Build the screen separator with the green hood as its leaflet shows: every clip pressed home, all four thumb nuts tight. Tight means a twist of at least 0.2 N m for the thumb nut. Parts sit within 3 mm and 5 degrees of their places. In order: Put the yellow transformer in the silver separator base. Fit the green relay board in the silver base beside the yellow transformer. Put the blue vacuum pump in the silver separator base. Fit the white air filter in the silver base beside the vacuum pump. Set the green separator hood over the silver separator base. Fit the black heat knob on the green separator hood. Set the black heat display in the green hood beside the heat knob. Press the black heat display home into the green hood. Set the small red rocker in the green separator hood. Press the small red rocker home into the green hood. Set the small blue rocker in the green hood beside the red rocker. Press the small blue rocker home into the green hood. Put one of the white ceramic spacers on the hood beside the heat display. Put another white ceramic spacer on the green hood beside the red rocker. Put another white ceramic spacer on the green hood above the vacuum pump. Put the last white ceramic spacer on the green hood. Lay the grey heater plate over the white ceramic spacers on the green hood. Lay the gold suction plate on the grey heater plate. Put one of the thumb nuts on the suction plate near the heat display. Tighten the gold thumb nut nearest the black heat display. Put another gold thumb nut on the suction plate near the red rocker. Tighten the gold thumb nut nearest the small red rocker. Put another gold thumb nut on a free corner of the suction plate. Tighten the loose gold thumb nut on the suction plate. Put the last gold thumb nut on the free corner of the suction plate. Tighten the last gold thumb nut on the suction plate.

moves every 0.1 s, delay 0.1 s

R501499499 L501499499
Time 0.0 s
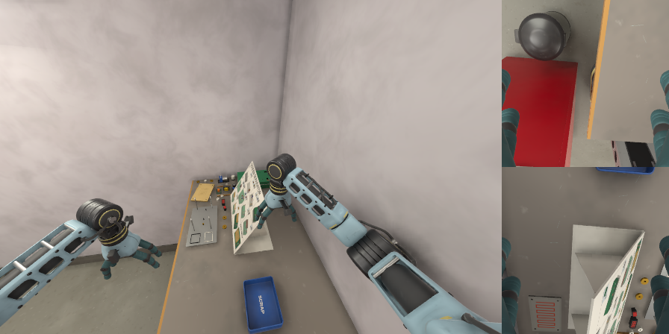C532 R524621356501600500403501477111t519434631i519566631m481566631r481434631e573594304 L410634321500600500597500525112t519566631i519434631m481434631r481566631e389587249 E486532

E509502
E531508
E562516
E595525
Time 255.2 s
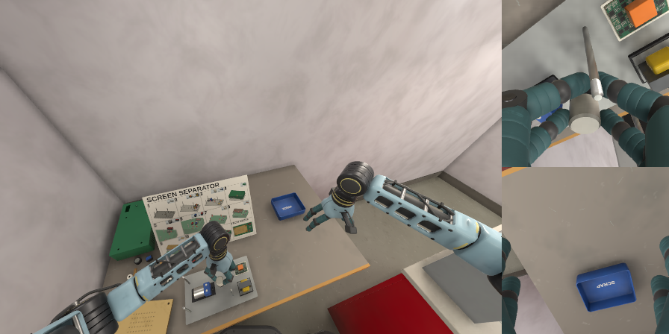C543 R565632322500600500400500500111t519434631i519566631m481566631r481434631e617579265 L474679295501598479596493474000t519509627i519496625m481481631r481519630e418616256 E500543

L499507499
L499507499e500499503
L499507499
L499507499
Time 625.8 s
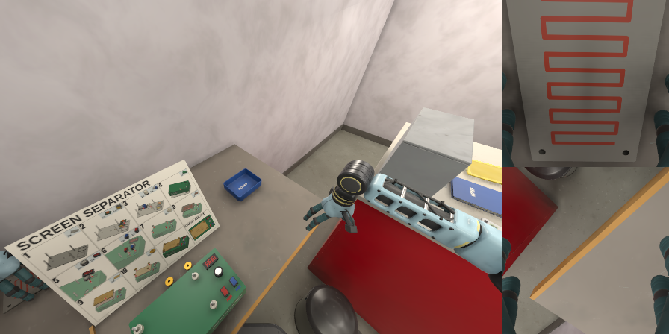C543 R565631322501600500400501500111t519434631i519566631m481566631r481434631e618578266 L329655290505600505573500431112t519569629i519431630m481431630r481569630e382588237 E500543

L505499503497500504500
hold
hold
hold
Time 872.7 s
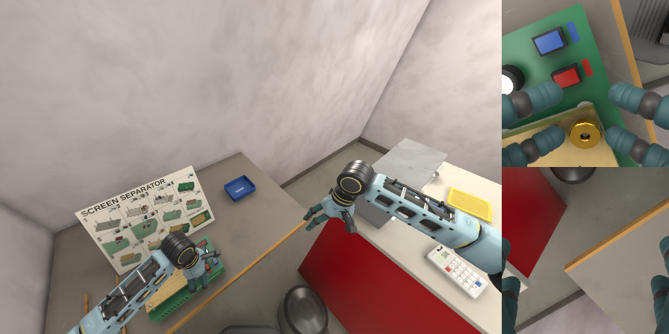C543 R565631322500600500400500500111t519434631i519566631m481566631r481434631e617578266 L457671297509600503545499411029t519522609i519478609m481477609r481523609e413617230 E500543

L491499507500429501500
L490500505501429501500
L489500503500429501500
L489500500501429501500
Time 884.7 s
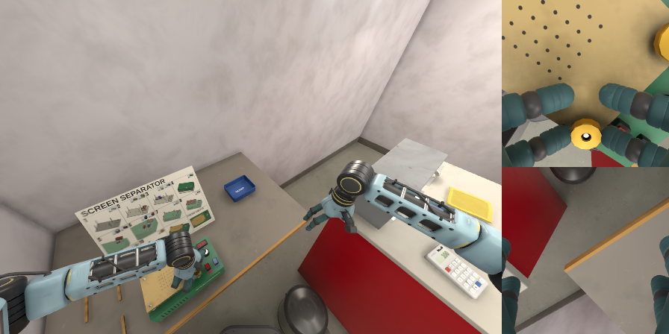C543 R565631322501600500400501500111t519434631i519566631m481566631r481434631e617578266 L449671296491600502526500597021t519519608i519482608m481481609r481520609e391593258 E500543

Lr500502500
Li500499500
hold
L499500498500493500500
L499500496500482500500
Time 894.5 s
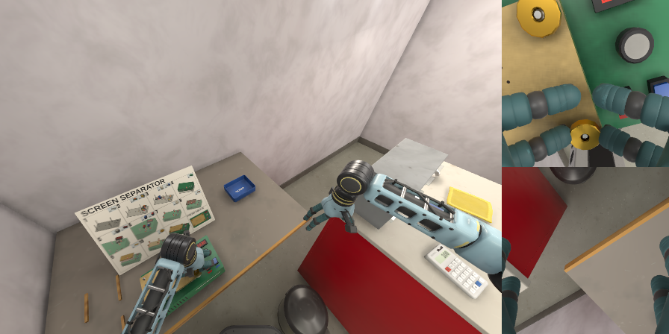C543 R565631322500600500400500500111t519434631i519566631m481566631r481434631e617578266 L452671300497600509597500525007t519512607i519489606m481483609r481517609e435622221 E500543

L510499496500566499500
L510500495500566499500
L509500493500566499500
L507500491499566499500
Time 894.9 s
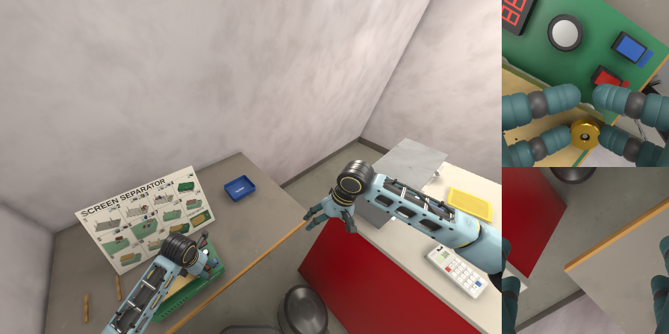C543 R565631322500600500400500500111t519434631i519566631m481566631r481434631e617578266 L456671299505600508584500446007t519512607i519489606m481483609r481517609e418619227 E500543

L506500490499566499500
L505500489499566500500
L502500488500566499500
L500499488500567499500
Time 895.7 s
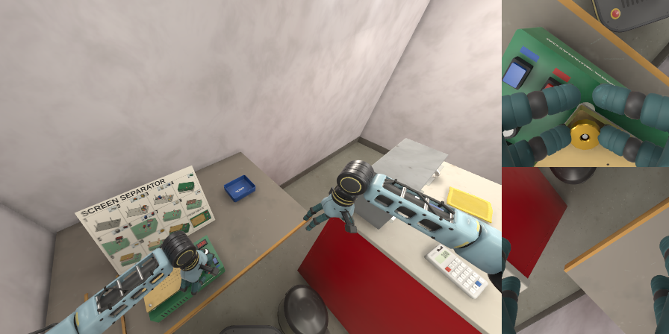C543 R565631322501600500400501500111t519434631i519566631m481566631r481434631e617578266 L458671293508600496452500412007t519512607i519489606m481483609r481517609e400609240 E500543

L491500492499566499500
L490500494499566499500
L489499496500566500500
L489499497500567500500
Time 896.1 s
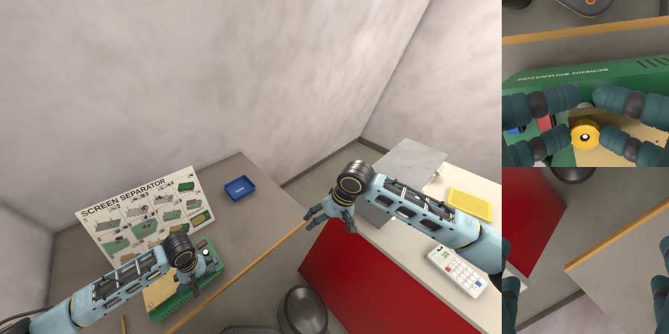C543 R565631322501600500400501500111t519434631i519566631m481566631r481434631e617578266 L455671291503600491405500468007t519512607i519489606m481483609r481517609e396604246 E500543

L489499499500567500500
L490500501499566500500
L490500503499566500500
L491500505500566500500
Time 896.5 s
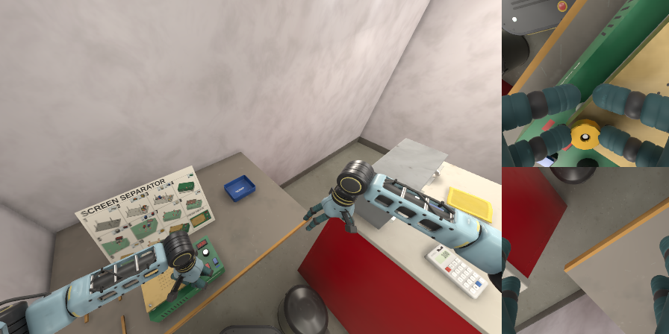C543 R565631322501600500400501500111t519434631i519566631m481566631r481434631e618578266 L452671290497600491405500532007t519512607i519489606m481483609r481517609e393600250 E500543

L492499507500567500500
L494499508500567500500
L496499509500567500500
L498500509500564500500
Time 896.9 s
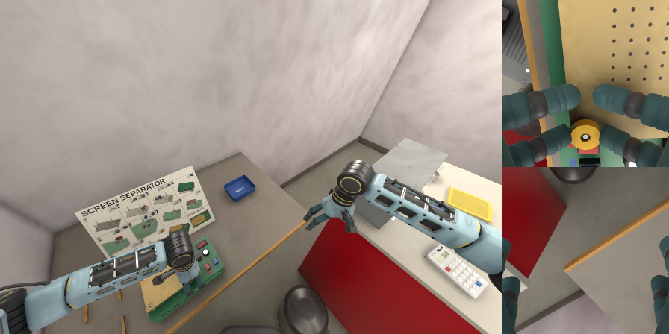C543 R565631322501600500400501500111t519434631i519566631m481566631r481434631e618578266 L449672293491600496461500592007t519512607i519489606m481483609r481518609e391596256 E500543

L499500508500555500500
L500500506500543500500
L500499503501526500500
L500499501501513500500
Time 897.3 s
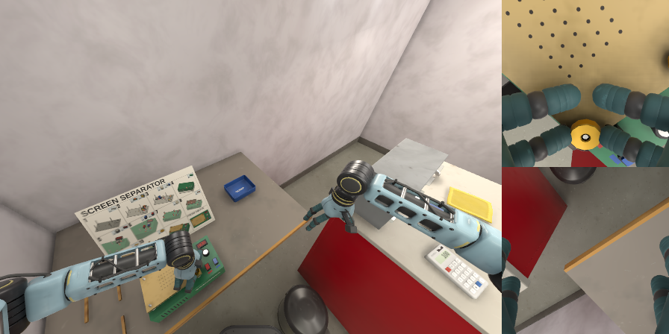C543 R565631322501600500400501500111t519434631i519566631m481566631r481434631e618578265 L449672296491600501519501598007t519512607i519489606m481483609r481517609e391593258 E500543

hold
hold
hold
hold
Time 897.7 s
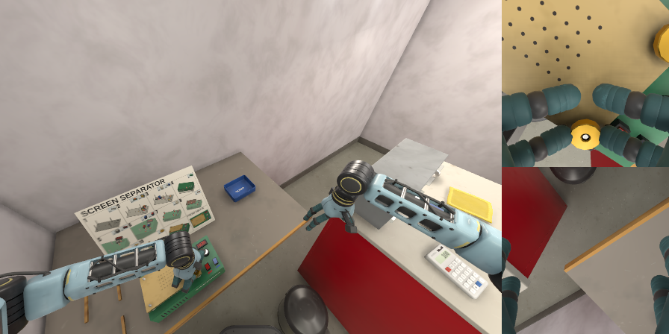C543 R565631322501600500400501500111t519434631i519566631m481566631r481434631e617578265 L449671296491600503526500597007t519512607i519489606m481483609r481518609e390593258 E500543

Lt500502500i500499500m500505497r500495497
Lt500505501i500494502m500500499r500499499
Lt500509502i500490503m500496500r500504500
Lt500508502i500490503m500495500r500505500
Lt500506501m500495500
L500500499m500497500
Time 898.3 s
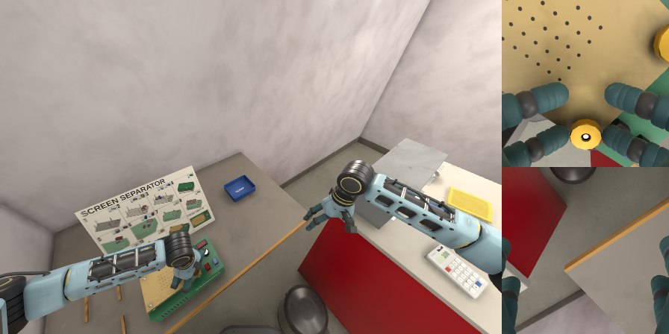C543 R565631322501600500400501500111t519434631i519566631m481566631r481434631e617578266 L449671296491600503526500597024t519521609i519480609m481479609r481521609e390593258 E500543

Li500498500
hold
L500500498500493500500
L499500496500482500500
L499500493500466500500
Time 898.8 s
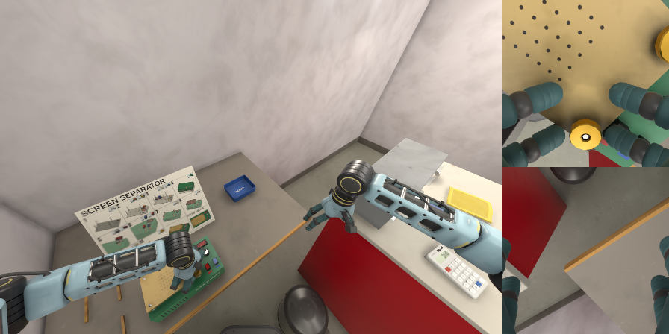C543 R565631322501600500400501500111t519434631i519566631m481566631r481434631e617578266 L449672296491600502519500598029t519523609i519478609m481477609r481523609e391593258 E500543

L500500490500450500500
L502499489500438500500
L504499488500432500500
L506499489500430500500
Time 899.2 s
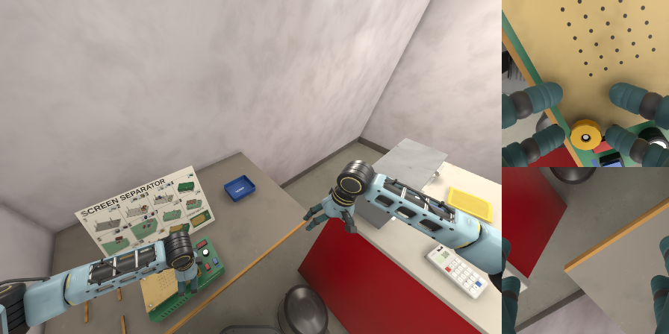C543 R565631322500600500400500500111t519434631i519566631m481566631r481434631e617578266 L449672293491600497467500595029t519523609i519478609m481477609r481523609e391595256 E500543

L508499490500429500500
L509500492500429500500
L510500494500429500500
L510500496499429500500
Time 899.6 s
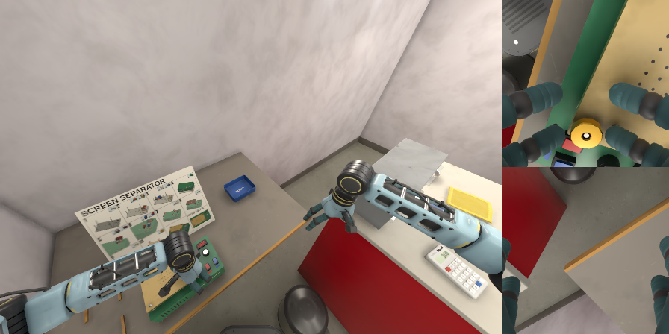C543 R565631322500600500400500500111t519434631i519566631m481566631r481434631e617578266 L452671291496600492410500543029t519523609i519478609m481477609r481523609e393599252 E500543

L511500498499429500500
L511499500500429500500
L511499503500429500500
L510499505500429500500
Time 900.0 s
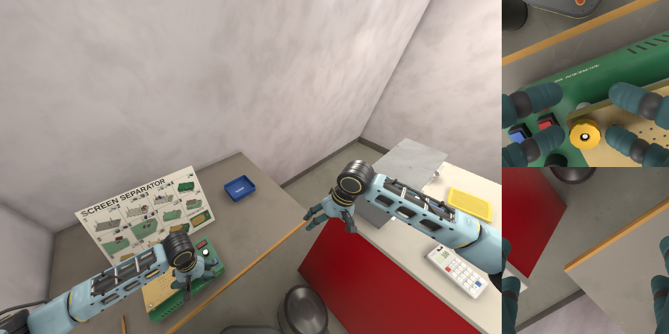C543 R565631322500600500400500500111t519434631i519566631m481566631r481434631e617578266 L455671291503600491406500465029t519523609i519478609m481477609r481523609e395603247 E500543

L509500506500429500500e517518479
L506500508500429501500
L504500509500429501500
L502500510501429501500
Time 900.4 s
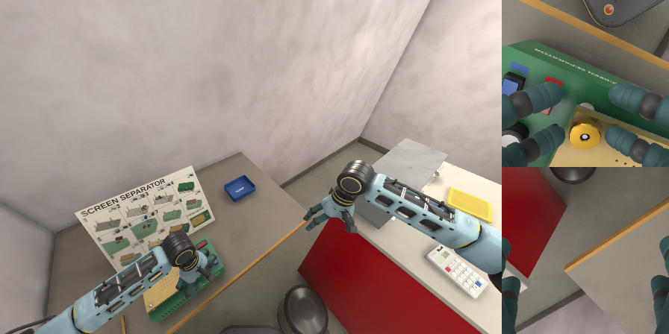C543 R565631322500600500400500500111t519434631i519566631m481566631r481434631e617578266 L458671293509600495460499409029t519523609i519478609m481477609r481523609e400609241 E500543

L500500510501429500500
L497500510501429500500
L495500509501429500500
L492500508500429501500
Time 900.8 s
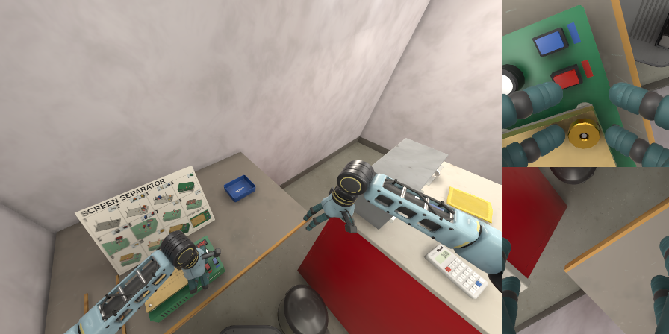C543 R565631322500600500400500500111t519434631i519566631m481566631r481434631e617578266 L458671297509600503537499407029t519523609i519478609m481477609r481523609e408614233 E500543

L491499507500429501500
L490499506500429501500
L489500504501429501500
L489500502501429502500
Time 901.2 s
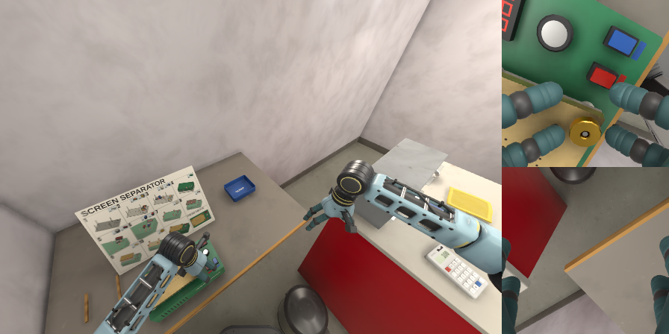C543 R565631322501600500400501500111t519434631i519566631m481566631r481434631e617578266 L455671299505600508593499462029t519523609i519478609m481477609r481523609e419619226 E500543

L488500499500429502500
L490499497500436501500e544504489
L492499496500446501500
L495499496500463501500
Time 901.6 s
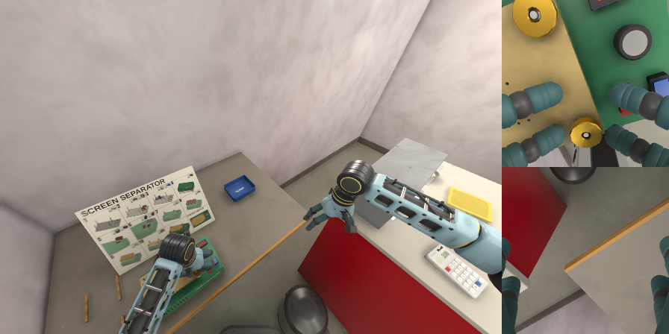C543 R565631322500600500400500500111t519434631i519566631m481566631r481434631e617578266 L451671299497600508590499543029t519523609i519478609m481477609r481523609e437622220 E500543

L497500497500479501500
hold
hold
hold
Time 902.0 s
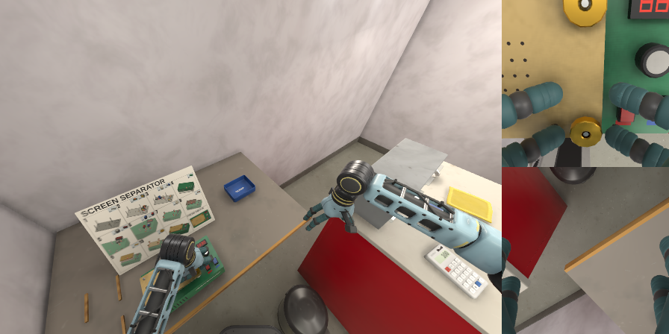C543 R565631322500600500400500500111t519434631i519566631m481566631r481434631e617578266 L451671298495600507581500559029t519523609i519478609m481477609r481523609e441622220 E500543

hold
Lt500495500i500505500m500505500r500495500
hold
Lt500495500i500505500m500505500r500495500
Lt500495500i500505500m500505500r500495500
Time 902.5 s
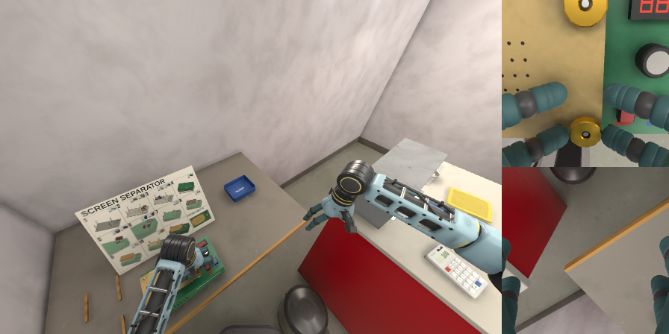C543 R565631322500600500400500500111t519434631i519566631m481566631r481434631e617578266 L451671299495600507581500559021t519519609i519481609m481481609r481519609e441622220 E500543

Lt500495500i500505500m500503500r500500499
Lt500500499i500501499m500502498r500497498
Lt500500498i500502497m500505496r500495496
Lt500500498i500502497
Li500502498
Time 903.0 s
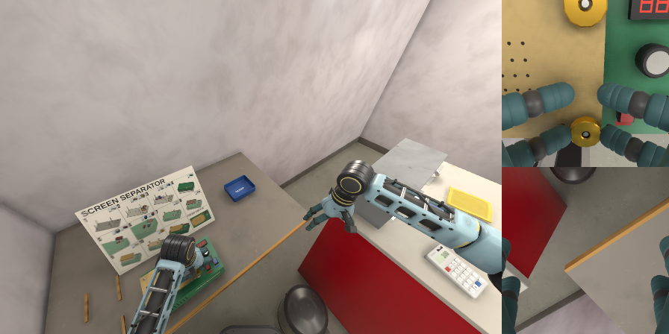C543 R565631322500600500400500500111t519434631i519566631m481566631r481434631e617578266 L451672299495600507581500559014t519515608i519486607m481483609r481518609e441622220 E500543

Lr500495497
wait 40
L500499500500503500500
L501499501500512500500
L503499501500524500500
L506499502501540500500e470499507
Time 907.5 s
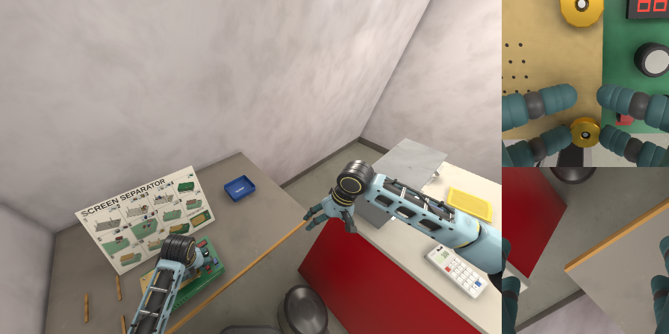C543 R565631322500600500400500500111t519434631i519566631m481566631r481434631e617578266 L451671299495600507585500553011t519515607i519487606m481483609r481518609e439622220 E500543

L508499502500553500500
L509500501500561499500
L510500499500564499500
L510500496500565499500
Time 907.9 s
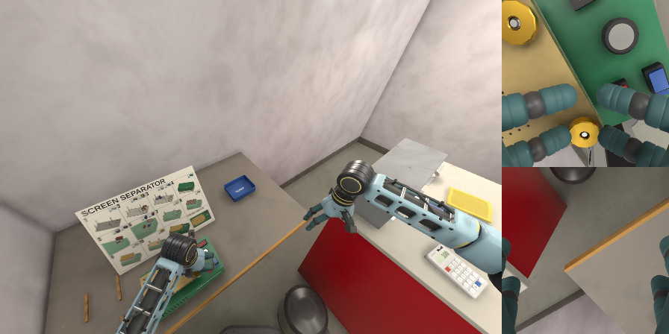C543 R565631322500600500400500500111t519434631i519566631m481566631r481434631e617578266 L453671300499600509600501507011t519515607i519487606m481482609r481517609e430622223 E500543

L509500494500566499500e458489519
L509500493499566499500
L508500491499566499500
L506500490499566499500r500496498
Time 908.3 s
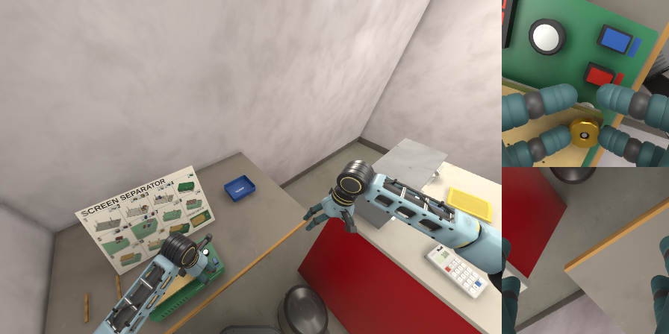C543 R565631322500600500400500500111t519434631i519566631m481566631r481434631e617578266 L456672299505600508579501438011t519515607i519487606m481482609r481517608e417619228 E500543

L505499488499566499500
L503499488500566499500
L501500488500567499500
L499500488499567500500
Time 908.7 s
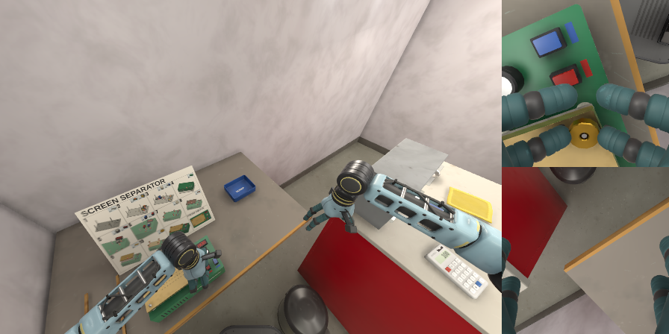C543 R565631322501600500400501500111t519434631i519566631m481566631r481434631e618578266 L458671295509600501507500400011t519515607i519487606m481482609r481517608e405612236 E500543

L497499488499566500500
L495499489499566500500
L493499490499566500500
L491499491499566500500
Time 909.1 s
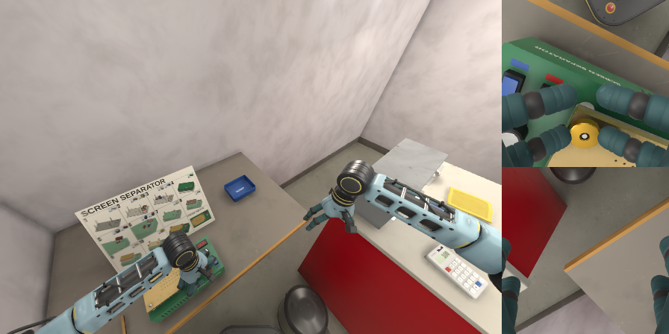C543 R565631322501600500400501500111t519434631i519566631m481566631r481434631e618578266 L458671292507600495444500417011t519515607i519487606m481482609r481517608e400608241 E500543

L490499493499566500500
L489499495500566500500
L489499497500566499500
L489499499500566500500
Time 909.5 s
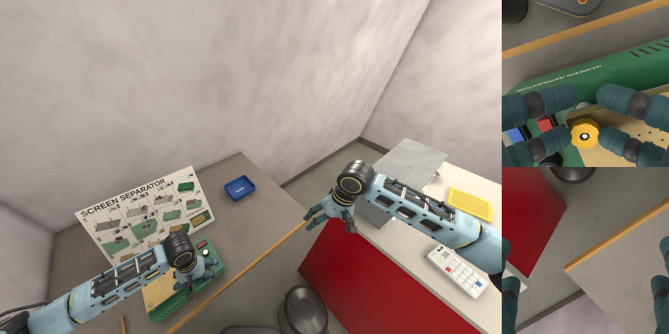C543 R565631322501600500400501500111t519434631i519566631m481566631r481434631e617578265 L454671290501600491401500486011t519515607i519487606m481482609r481517609e394602248 E500543

L489499501499567500500
L490499503500567500500
L491500504500566500500
L492500506500566500500
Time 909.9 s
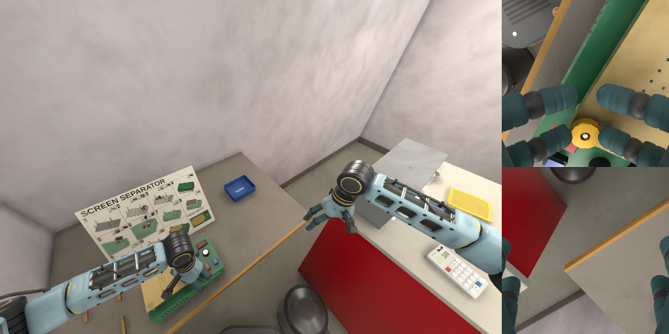C543 R565631322501600500400501500111t519434631i519566631m481566631r481434631e618578265 L451671291495600492418500557011t519515607i519487606m481483609r481518609e392598253 E500543

L494499507500566500500
L496499508500567500500
L497500509500564500500
L499500508500555500500
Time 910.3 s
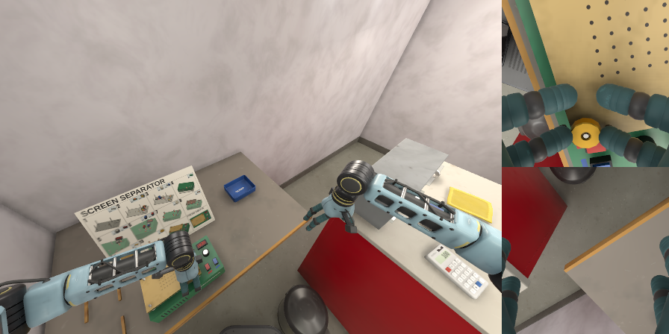C543 R565631322501600500400501500111t519434631i519566631m481566631r481434631e618578265 L449671293491600498478500598011t519515607i519487606m481483608r481518609e391594256 E500543

L500499506500543500500
L501499503501527500500
hold
hold
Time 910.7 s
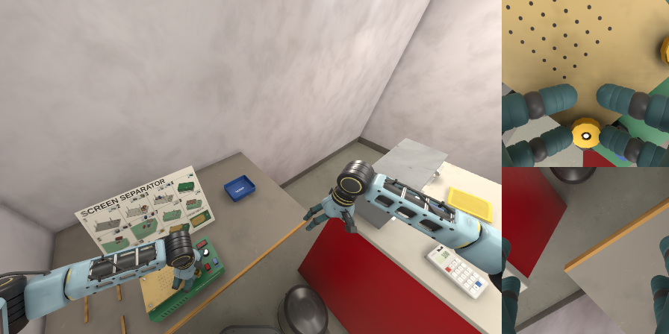C543 R565631322501600500400501500111t519434631i519566631m481566631r481434631e617578265 L449671296491600502523500597011t519515607i519487606m481483608r481518609e390593258 E500543

hold
hold
L500500498500500500500
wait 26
Lt500502501i500498501m500502499r500497498
Lt500505501i500494502m500497500r500501499
Lt500507502i500491503m500495501r500504500
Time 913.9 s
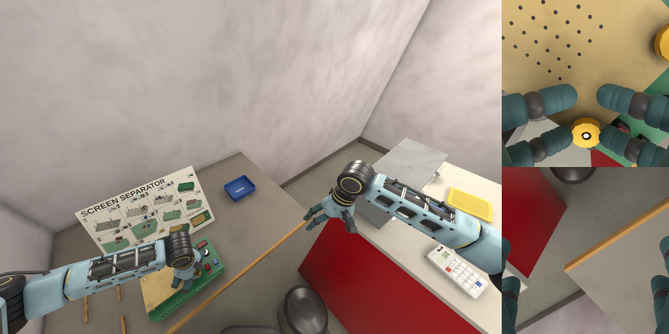C543 R565631321501600500400501500111t519434631i519566631m481566631r481434631e618578265 L449671296491600502526500597012t519515607i519487606m481483608r481518609e390593258 E500543

L500499499t500506501i500492502m500494500r500504500
Lt500504501m500496500r500504500
L500499499500498500500m500498500r500502500
L500500498500489500500
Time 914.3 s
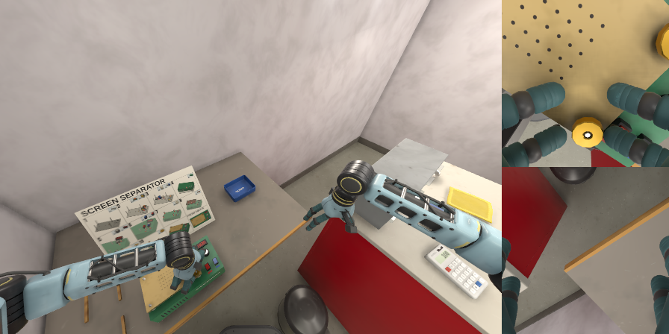C543 R565631322501600500400501500111t519434631i519566631m481566631r481434631e617578266 L449671296491600502526500597028t519522609i519478609m481478609r481523609e390593258 E500543

L499500496500477500500r500499500
L500500493500459500500
L501499490500444500500
L503499488500435500500
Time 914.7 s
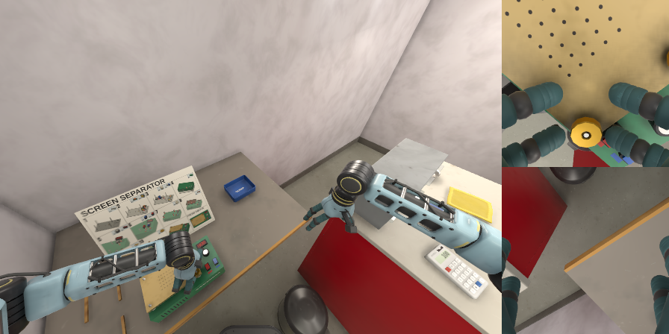C543 R565631322500600500400500500111t519434631i519566631m481566631r481434631e617578266 L449671295491600499496500600029t519523609i519478609m481477609r481523609e391594257 E500543

L504500488500431500500
L506500489500430501500
L507500491500429501500
L509500493500429500500
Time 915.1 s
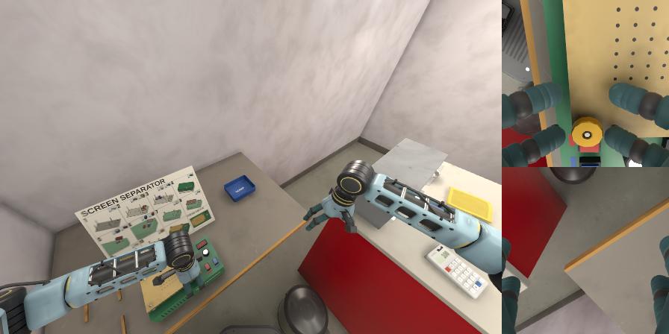C543 R565631322501600500400500500111t519434631i519566631m481566631r481434631e617578266 L450671292493600494435500576029t519523609i519478609m481477609r481522609e392597254 E500543

L510500495500429500500
L511500497500429500500
L511501499500429500500
L511501502500429500500
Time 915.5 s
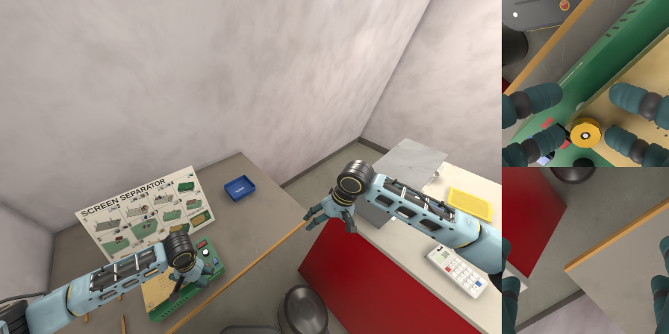C543 R565631322500600500400500500111t519434631i519566631m481566631r481434631e617578266 L453671290499600490400500507029t519523609i519478609m481477609r481522609e394601249 E500543

L510501504500429500500e514517480
L509500505500429500500
L508500507500429500500
L506500508500429500500
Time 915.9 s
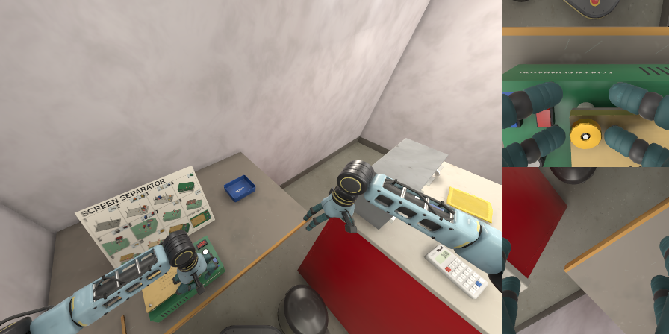C543 R565631322500600500400500500111t519434631i519566631m481566631r481434631e617578266 L457672292507599493433500426029t519523609i519478609m481477609r481522609e399608242 E500543

L504500509501429500500
L501500510501429501500
L499500510501429501500
L497500510500429500500
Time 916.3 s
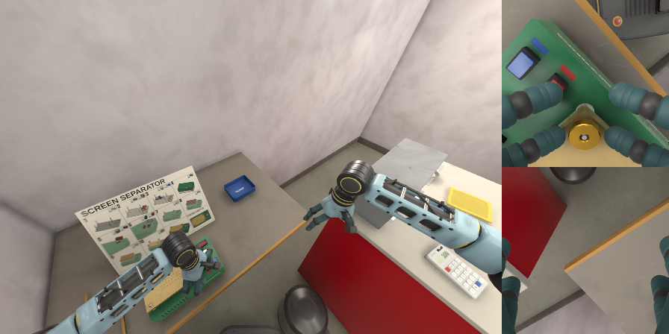C543 R565631322500600500400500500111t519434631i519566631m481566631r481434631e617578266 L458672295510600500506499400029t519523609i519478609m481477609r481522609e406613235 E500543

L495500509500429500500
L493500508500429501500
L491500506501429501500
L490500504501429501500
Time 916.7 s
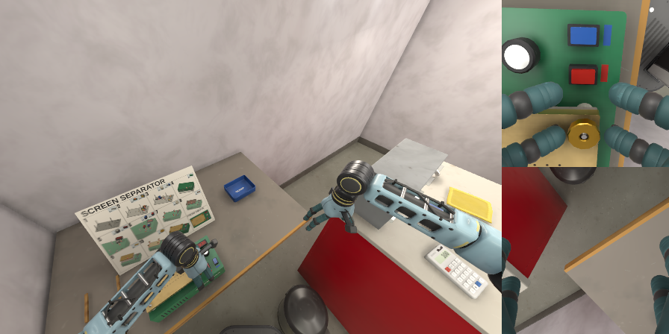C543 R565631322501600500400501500111t519434631i519566631m481566631r481434631e617578266 L457672299507600506576499435029t519523609i519478609m481477609r481522609e417619228 E500543

L489500503501429501500
L488500501500429501500
L488500498500430501500e546507487
L490500497500440502500
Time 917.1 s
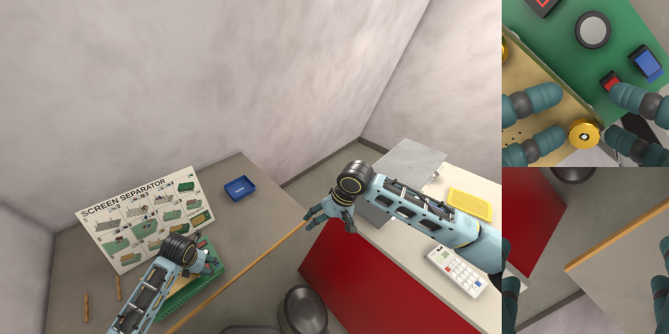C543 R565631322501600500400501500111t519434631i519566631m481566631r481434631e617578266 L454672300501600509600499499029t519523609i519478609m481478609r481522609e428621223 E500543

L492500496500452502500
L495500497500470501500
hold
hold
